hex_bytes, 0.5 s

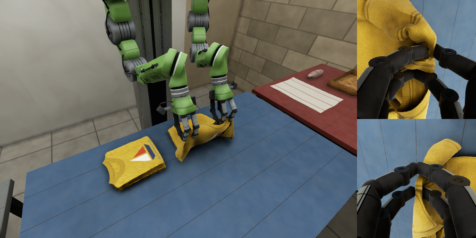R 45 437 396, 21 91 -36, -46 41 78, 0, tips 18 -4 147, 18 5 148, -18 8 148, -18 -8 148. L 197 447 499, 21 91 -35, 47 -41 -78, 0, tips 19 22 145, 18 6 143, -18 -7 148, -18 2 147. Base. Camera 612, 2 67 74, 100 -2 0

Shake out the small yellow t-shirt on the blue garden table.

7FA6CAAE87E67F580AFFF80080080080080080080080080080080080080A93CAE3815803802FFF800800800800800800800800800800800800800800800
